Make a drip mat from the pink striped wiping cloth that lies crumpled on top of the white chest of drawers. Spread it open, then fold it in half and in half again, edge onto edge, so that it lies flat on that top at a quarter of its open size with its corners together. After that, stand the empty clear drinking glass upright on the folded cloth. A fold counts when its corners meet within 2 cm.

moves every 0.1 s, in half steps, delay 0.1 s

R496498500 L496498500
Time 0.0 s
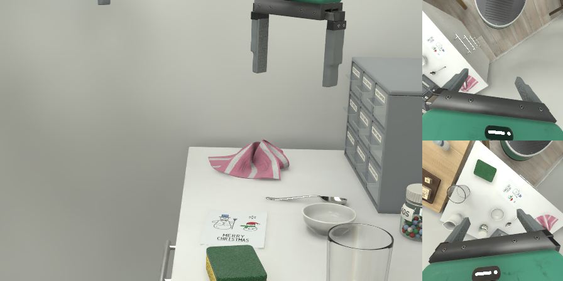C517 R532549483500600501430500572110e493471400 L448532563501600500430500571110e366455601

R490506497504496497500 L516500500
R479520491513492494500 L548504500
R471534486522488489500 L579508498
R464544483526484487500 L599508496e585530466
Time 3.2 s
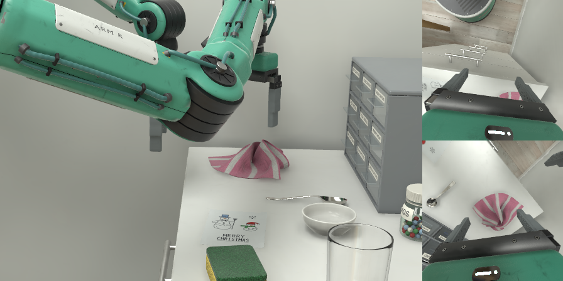C517 R521587574501600502420500561110e500555482 L482593557500600500501500600110e406498592

R502504532498502502500
R501500510
hold
hold
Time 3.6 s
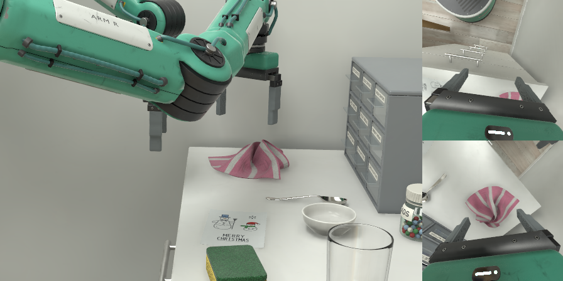C517 R522588580500600500421500561110e496551492 L482593557500600500501500600110e406498592

hold
hold
R496496500
R494496499 L494496501
hold
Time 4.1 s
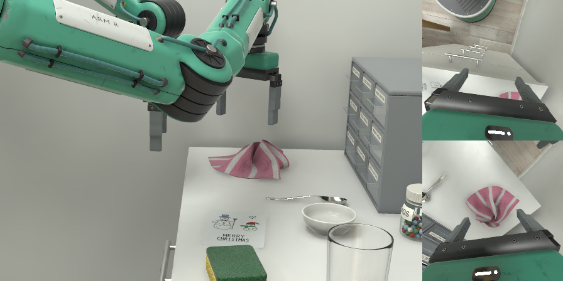C517 R522588580500600500421500561110e496551492 L482593557500600500501500600110e406498592

hold
hold
R496518498500500500481 L498498498
R494540497
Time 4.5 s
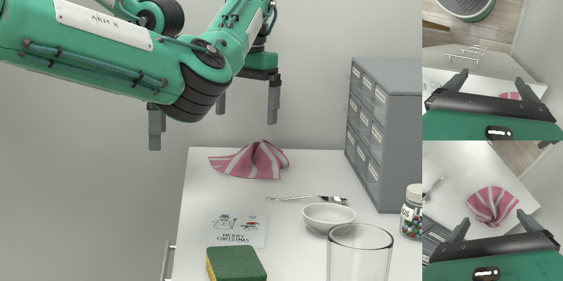C517 R522588580500600500421500561106e496551492 L482593557500600500501500600110e405498593

R494558497
R496566498
R496568498
R496566500e489516505
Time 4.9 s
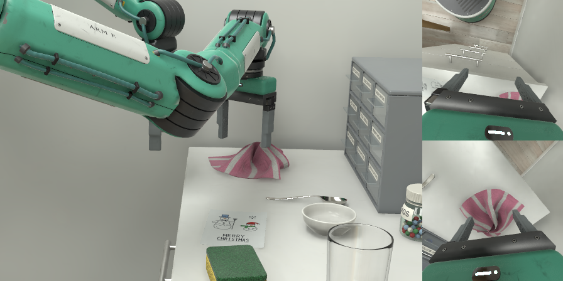C517 R521602579500600500421500562091e494557491 L482593557500600500501500600110e405498593

R496548500
R498530498
R498518498
R498512500
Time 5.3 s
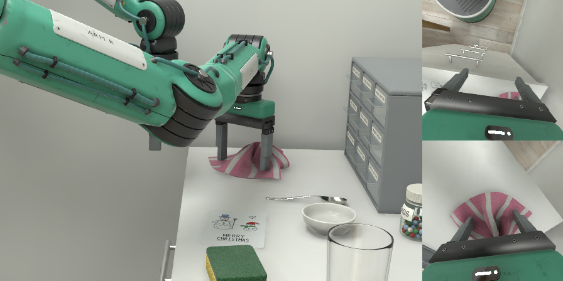C517 R521612579500600500421500562091e493560491 L482593557500600500501500600110e405498593

hold
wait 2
R498504498498500498500
hold
hold
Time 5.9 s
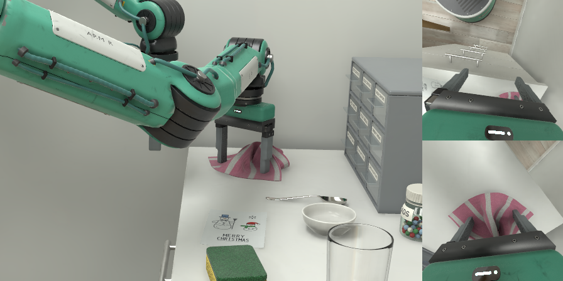C517 R521613580500600500421500561091e492560491 L482593557500600500501500600110e405498593

hold
R497506496498492500500
R497506492498484500500
R498506486498474498500
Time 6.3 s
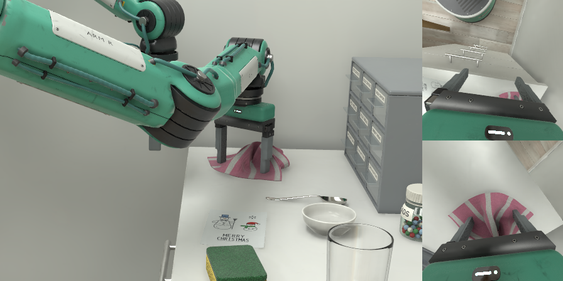C517 R521613579499600501419499558091e492560491 L482593557500600500501500600110e405498593

R499506480498466498500
R499506478498462500500
R499506478498462500500
R499506480496462498500
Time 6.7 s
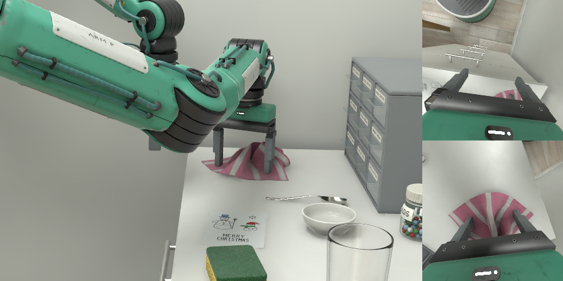C517 R521613576499600501407499537091e494561487 L482593557500600500501500600110e405498593

R500506482496462500500
R502506482498462500500
R502506482498462498500
R500506482498462500500
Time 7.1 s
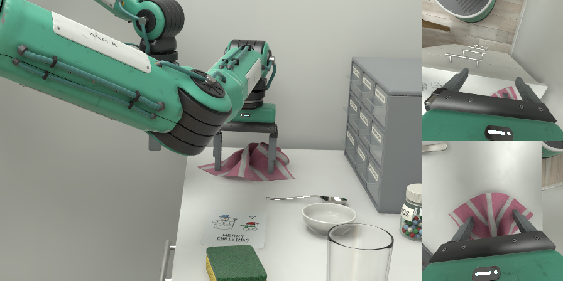C517 R522613573500600501400500510091e496561484 L482593557500600500501500600110e405498593

R502506482498462500500
R502506484498462498500
R502506486498462500500
R502506486498462500500
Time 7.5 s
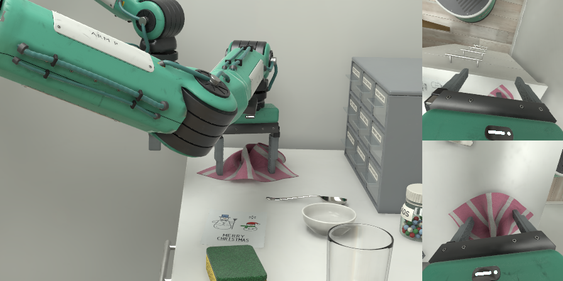C517 R522613570500600500402500482091e498560480 L482593557500600500501500600110e405498593

R502506486498462500500
R500506488498462500500
R499506490500462500500
R501506490500462500500e507492495
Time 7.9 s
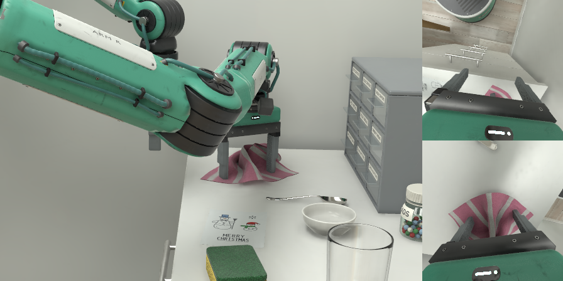C517 R523613568500600500410500456091e499560478 L482593557500600500501500600110e405498593

R501506490498464500500
R499506492498472500500
R499506494500480500500
R499506496
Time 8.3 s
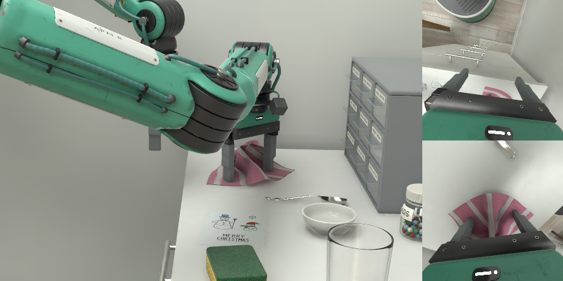C517 R523613567500600500423500437091e501558476 L482593557500600500501500600110e405498593

R498506498498496500500
hold
hold
R496486498 L518498504501502494480
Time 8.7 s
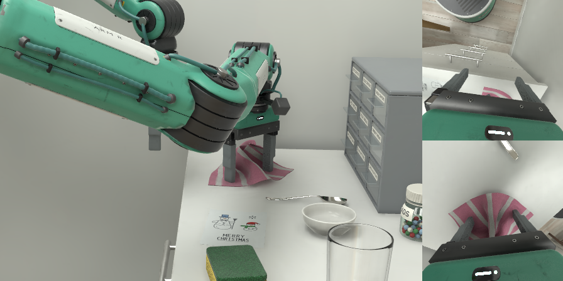C517 R524613567500600500425500434091e501558476 L482593557500600500501500600110e405498593

R496466498500502500500 L535498506500502488500
R498456500500514500500 L540498505500502488500
R498458500498526500500 L532496504499502490500
R500462502498532498500 L528498503499502490500
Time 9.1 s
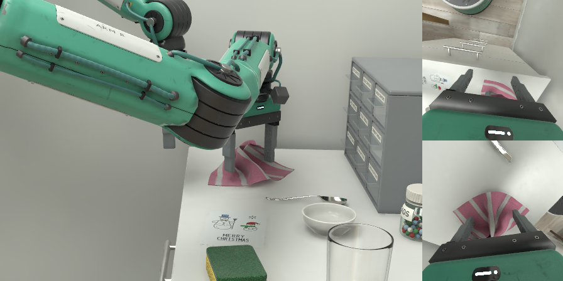C517 R524606566500600500420500440091e502556476 L489593558507600500502500600090e406500592

R501468506498534498500 L526498505499502490500
R505472509498534500500 L526498505501502490500
R509474511500534500500 L526498503501502490500
R512478514500534498500 L524498503499502492500
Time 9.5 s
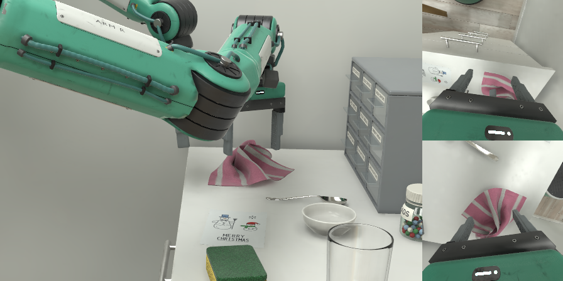C517 R525600568500600499408500462091e502554478 L495593559514599500504500600090e407502591

R514482516498534498500 L524498505499502492500
R516486518498534498500 L526498505499502492500
R518488518500532498500 L526498503499502490500
R520490519500532500500 L524498503499502490500
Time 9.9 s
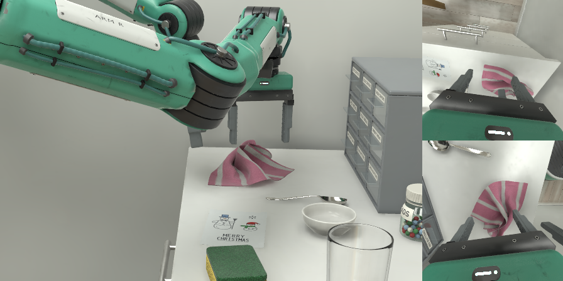C517 R529597572500600497401500487091e500552484 L501593560519598499505500600090e409504590

R518490518500534500500 L524496503501502492500
R516490518498534498500 L526496503501502492500
R516490518498532498500 L524498503499502492500
R512490514500524498500 L518498502499502492500
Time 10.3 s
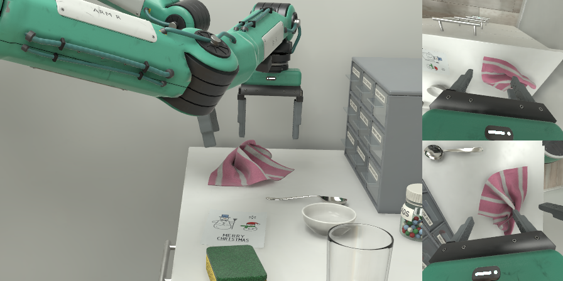C517 R533596576500600496401500512091e498548491 L508593561525597498507500600090e410506588

R507494509500516500500 L510498503
R501496504500508500500 L504498500
hold
hold
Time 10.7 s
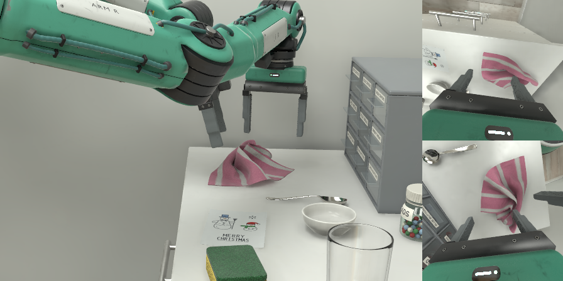C517 R535595578499600497403500522091e496546495 L510593561528596498507500600090e411508588

hold
R502518498502504498460 L502520498500504498460
R508538497502510498460 L506544497500508498460
R508558497502510498460 L507562495500508498460e514550484
R504564499502506498460e491510511 L506566497500506498500e512552481
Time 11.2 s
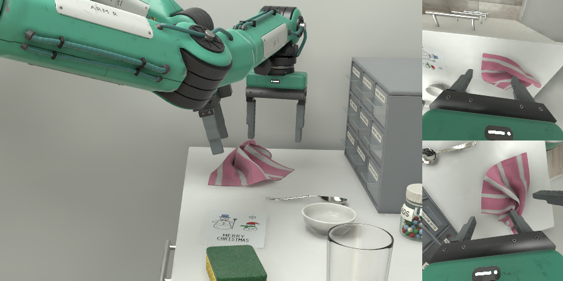C517 R536599577500600497403500526070e496548495 L511597561528596497510500599090e411512587

R500554498502504500477e486512512 L500556496e510548485
R500536498e484512516 L496542500e505538491
R494524499e486506514 L496524500500500498460e503530494
R494516499 L496516498500500500464e500532496
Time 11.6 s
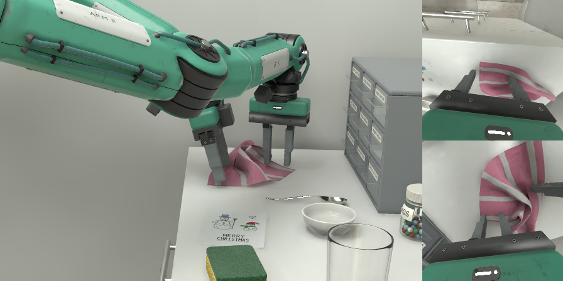C517 R538611577499600499404500529028e494551496 L512610560529596497513500599067e413520584

R496508498 L498506500e500522496
L498504502500500500497e502514496
L498504502500500500490e502510496
Le502508496
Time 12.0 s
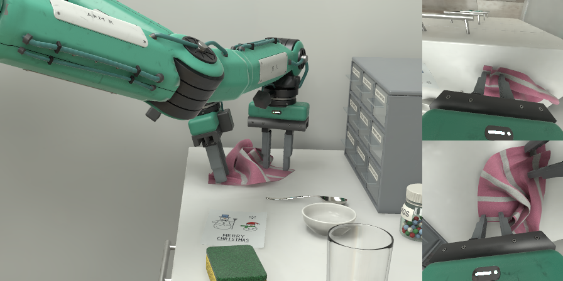C517 R537612578499600499404499529028e493552496 L512612560529596496513500599028e413523584

L498504502500500500509
hold
hold
hold
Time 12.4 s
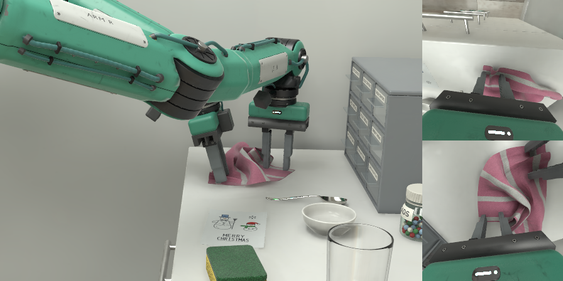C517 R537612578499600499404499529028e493552496 L512612560529596496513500599030e413523584

R497508496498500498472 L496504500500500500470
L494504499
L496504500
R498504498 L500504500
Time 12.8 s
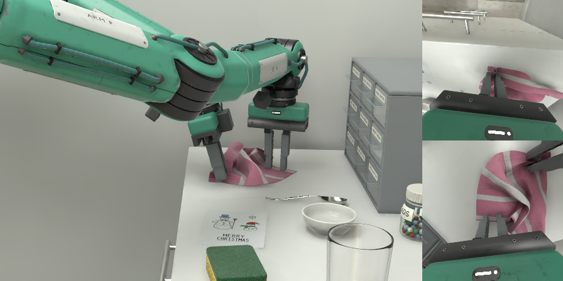C517 R537613577499600499404500529007e493552496 L512612560529596496513500599002e413523585

R498504500
hold
hold
L498504500
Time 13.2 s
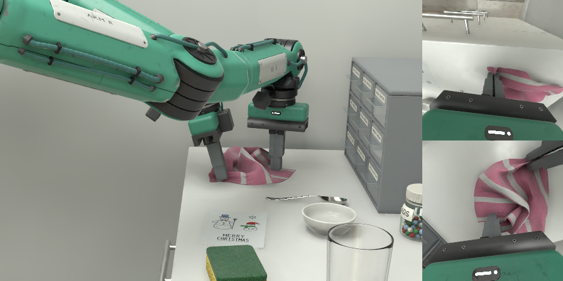C517 R537613578500600499404500529000e493552496 L512612560529596496513500599002e413523584

R498502498498500500528
R498496498
R496488498500498500500
R497482496504488500500
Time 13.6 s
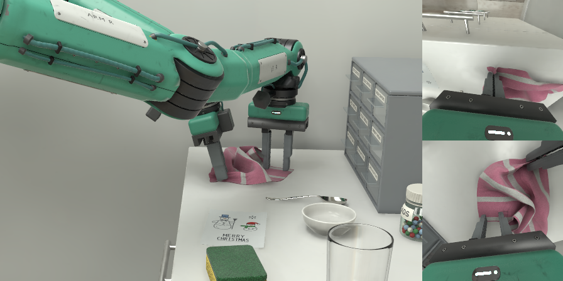C517 R537613578500600498404500529028e493552496 L512612560529596496513500599002e413523584

R499484496508476499500
R499488496512468500500
R497490496512466500500
R497492496512466500500
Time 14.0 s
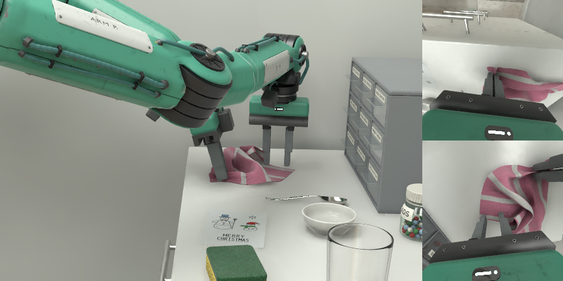C517 R537610577500600505401499511028e496553491 L512612560529596496513500599002e413523584

R499492496512468500500
R499492496510476499500
R496494498506484501500
R498498500502492500500
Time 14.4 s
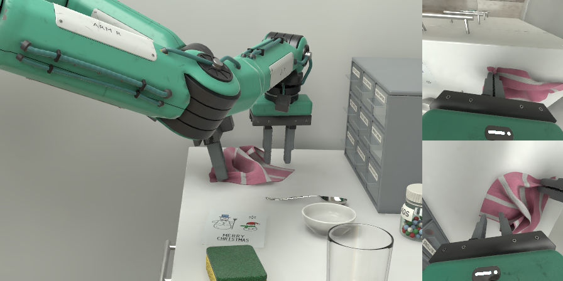C517 R538608576499599513401500490028e499555484 L512612560529596496513500599002e413523584

hold
hold
hold
R496504501508498501500
R496510503516498504500
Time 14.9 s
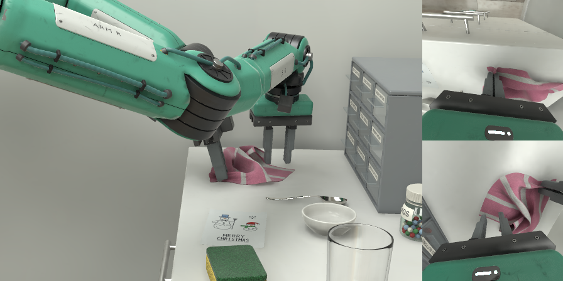C517 R538608576499599514401500488028e499555484 L512612560529596496513500599002e413523584

R498516502514498504500
R498516504510498501500
R498516504
R498512500502500500500
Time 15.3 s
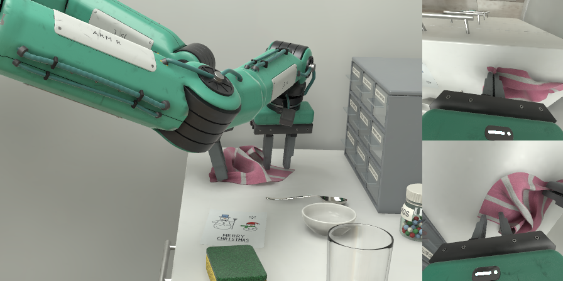C517 R537612577496597523401499486028e499559480 L512612560529596496513500599002e413523584

hold
R498510500
hold
hold
R498510498500500500490
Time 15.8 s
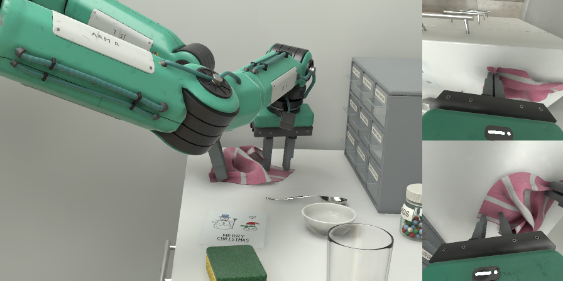C517 R537612577496597524401500486028e498560480 L512612560529596496513500599002e413523584

R499510496500500500490
R497510496498500500491
R496510498498502500491
R496510500498502500495
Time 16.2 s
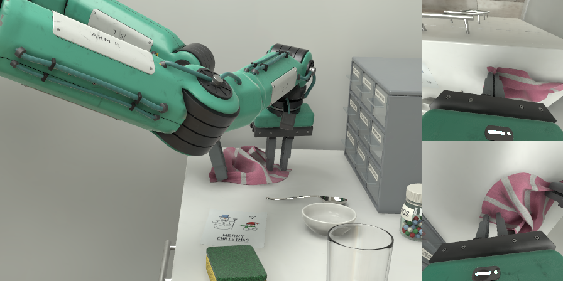C517 R537612577496597524401500486009e499560480 L512612560529596496513500599002e413523584

hold
hold
hold
hold
R498494500500502502500 L496486503502500500500
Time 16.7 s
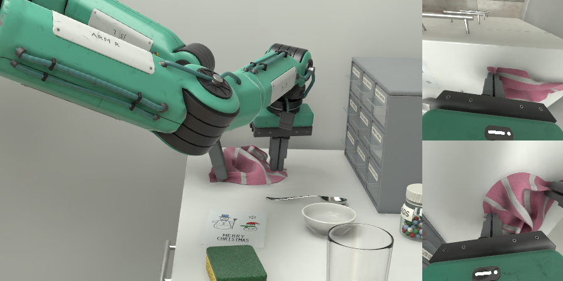C517 R537612577497597524401500486002e498560480 L512612560529596496513500599002e413523584

R500476502501508504500 L495466507504500500500
R501454504505518507500e508480501 L492448513508498499500
R500440502507526509500 L490436513512498500500
R498436502509530511500 L490434513514498500500
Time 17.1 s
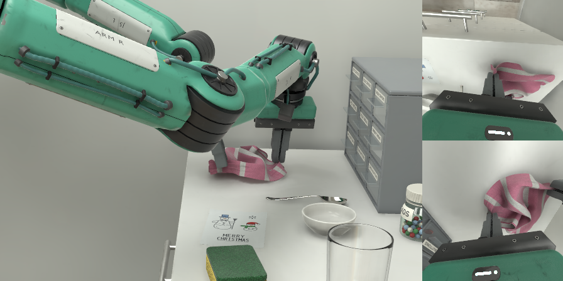C517 R538606578495596526400496496002e500558479 L512604562530596501512495599002e412517586

R500442504509532511500 L492438515514498500500
R503444506509532511500 L493440521514498500500
R505444511511532511500 L495442526514498500500
R504446513511530509500 L494444530516498500500
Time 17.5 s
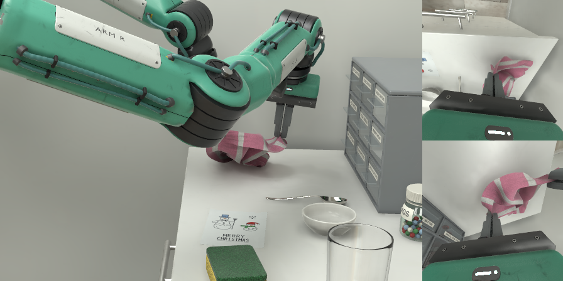C517 R539594578494594534403487519002e501556477 L511591566530595511511485598002e411506586

R506446515511530507500 L494446532516498500500
R510448519511532507500 L495448538516498500500
R511448524513532508500 L497452542514498498500
R513452528513532508500 L496456546514498498500
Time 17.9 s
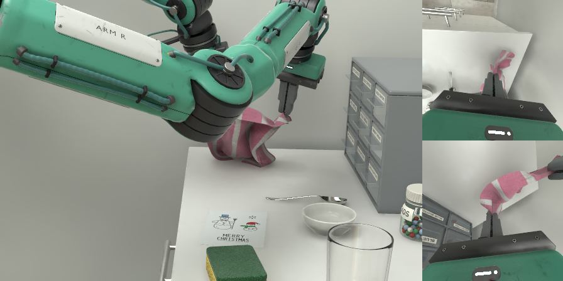C517 R542583582497590543411478539002e502554477 L510580573529593523509474596002e410497586

R512454530513530506500 L496458548516498500500e497476494
R514456532514530504500 L496460548516496500500
R518456532514532504500 L498460548516496500500
R516458534514532504500 L496464552516498500500
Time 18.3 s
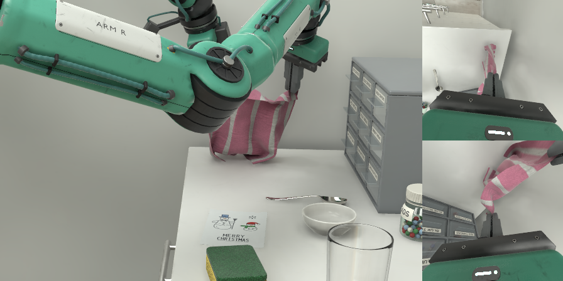C517 R545573589504586552423470556002e502552480 L510571584529590534507463593002e408490585

R516460534514532502500 L497464554516498500500
R518458536516532502500 L497462554514498500500e495506509
R518458534514530502500 L498462550514498500500e494512513
R514464530510520499500 L497468544510498499500
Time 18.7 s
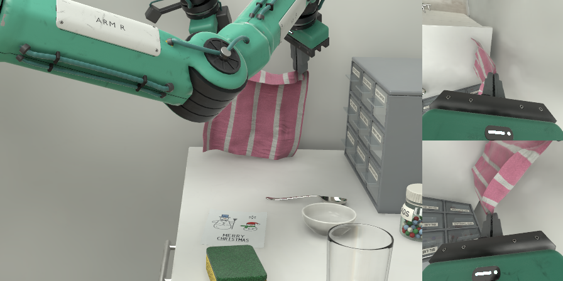C517 R550565596514580558439461569002e501549485 L510564595528585544506453588002e407488586

R509472521504510499500 L496476532
R503482510 L496486518
L497494506
hold
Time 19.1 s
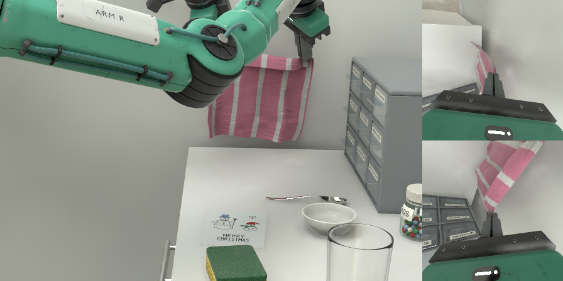C517 R552560600519578559444459572002e500545489 L510560601528584546505450587002e405488588

hold
hold
hold
hold
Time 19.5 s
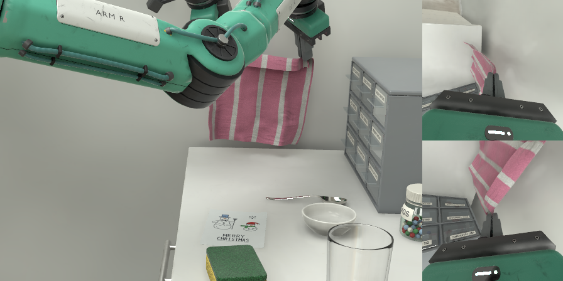C517 R552560600519578559444459572002e500545489 L510560601528584546505450587002e405488588

L494498499
hold
L496496500
hold
